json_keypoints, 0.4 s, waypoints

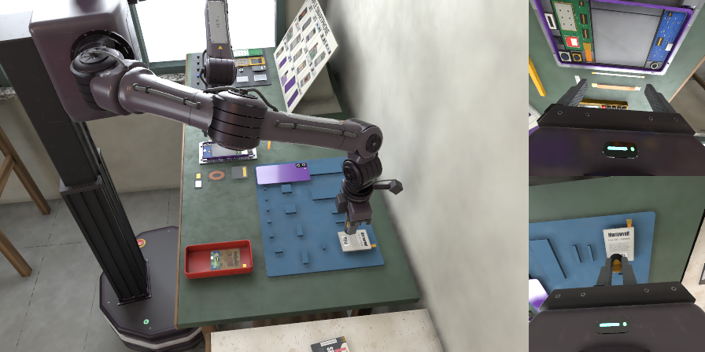R 569 -423 72, 0 0 -100, -15 -99 0, 16. L 334 83 30, 4 26 -97, -99 16 0, 105. Base. Camera 209 -1009 947, 16 67 -72, 97 -26 -2
{"right": {"points": [568.6, -423.8, 191.7, 571.6, -405.5, 71.8, 566.1, -441.4, 71.7]}, "left": {"points": [328.5, 51.7, 145.5, 272.0, 92.4, 29.6, 395.1, 72.6, 29.7]}, "base": [0.0, 0.0, 0.000]}

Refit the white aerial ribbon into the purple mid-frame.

{"right": {"points": [568.7, -424.0, 191.6, 570.4, -413.7, 71.6, 567.4, -433.5, 71.6]}, "left": {"points": [326.6, 47.2, 128.5, 270.2, 88.0, 12.6, 393.3, 68.1, 12.7]}, "base": [-0.2, 0.0, 0.000]}
